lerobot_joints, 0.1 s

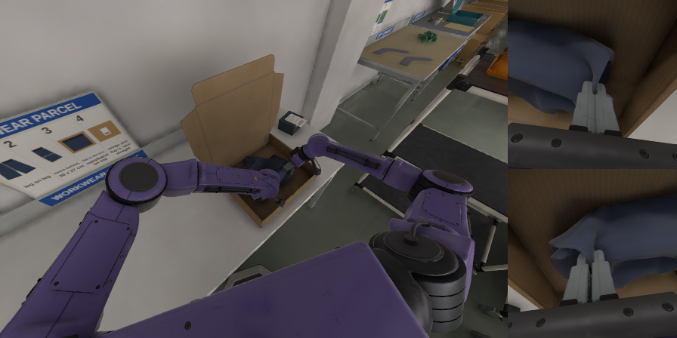R joints 47 69 114 97 -80 -61 10, 532 -320 89, 29 31 -91, -50 85 14, 8. L joints 95 -16 57 80 -87 -71 147, 456 -142 92, 42 0 -91, -34 93 -16, 4. Torso joints 834. Base. Head -17 54. Camera 120 -22 740, 56 -17 -81, -30 -96 0
{"right_j1.pos": 47.3, "right_j2.pos": 69.0, "right_j3.pos": 113.5, "right_j4.pos": 97.2, "right_j5.pos": -79.6, "right_j6.pos": -60.9, "right_j7.pos": 9.9, "right_grip.pos": 8, "left_j1.pos": 95.0, "left_j2.pos": -15.8, "left_j3.pos": 56.7, "left_j4.pos": 79.9, "left_j5.pos": -86.8, "left_j6.pos": -71.3, "left_j7.pos": 147.4, "left_grip.pos": 4, "t1.pos": 834.4, "forward.pos": 0.0, "left.pos": 0.0, "turn_left.pos": 0.0, "pan.pos": -17.2, "tilt.pos": 54.3}

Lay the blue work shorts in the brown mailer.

{"right_j1.pos": 45.0, "right_j2.pos": 71.3, "right_j3.pos": 110.9, "right_j4.pos": 98.2, "right_j5.pos": -78.8, "right_j6.pos": -63.3, "right_j7.pos": 10.8, "right_grip.pos": 8, "left_j1.pos": 87.4, "left_j2.pos": -16.3, "left_j3.pos": 58.7, "left_j4.pos": 78.6, "left_j5.pos": -88.7, "left_j6.pos": -70.7, "left_j7.pos": 147.7, "left_grip.pos": 0, "t1.pos": 834.5, "forward.pos": 0.0, "left.pos": 0.0, "turn_left.pos": 0.0, "pan.pos": -17.3, "tilt.pos": 54.3}
